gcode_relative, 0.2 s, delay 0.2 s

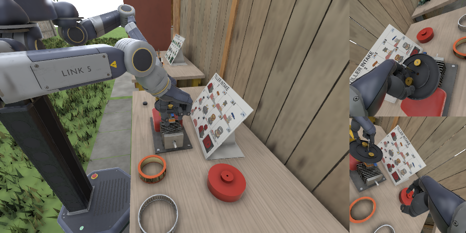R 463 -290 321, 0 0 -100, 90 43 0, 22, tips 14 21 125, 16 72 125, 7 43 74, -10 41 66, -22 39 60. L 499 45 221, -1 1 -100, -79 62 1, 15, tips 16 -26 124, 15 -68 125, 7 -45 63, -10 -43 56, -22 -41 51. Base. Camera 380 -688 606, 18 81 -56, 98 -20 1

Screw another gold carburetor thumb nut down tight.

T1 G91 G1 X0.0 Y0.4 Z0.1 A0.0 B0.0 C0.0 S22.2
T2 G91 G1 X1.2 Y0.2 Z0.4 A0.0 B-0.3 C23.0 S15.3
T2 M100 (middle) 0.0 0.3 1.0
T2 M100 (little) 0.3 -0.4 1.0
